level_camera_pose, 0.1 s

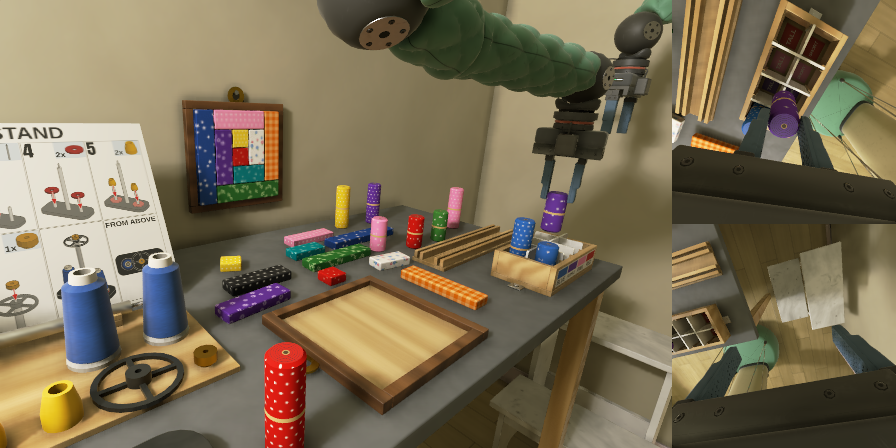R 672 29 983, 0 100 0, 76 0 65, 110. L 432 148 744, 0 100 1, 80 0 -60, 35. Base. Camera 317, 1 29 96, 100 -5 0
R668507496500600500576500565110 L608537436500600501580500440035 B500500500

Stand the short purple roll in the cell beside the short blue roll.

L610540432500600500578500438026
